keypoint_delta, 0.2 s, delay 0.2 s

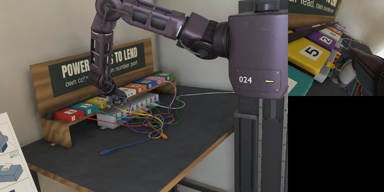R -153 393 1184, -17 96 23, 64 -7 76, 0, tips 14 29 90, 16 46 91, 6 37 58, -8 34 52, -18 33 47. Base. Camera 1322, -2 29 96, 100 9 0

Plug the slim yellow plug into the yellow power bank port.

R496497499497500497503499504t501511495i502489494m500500497r500500497l500501497 B500500500
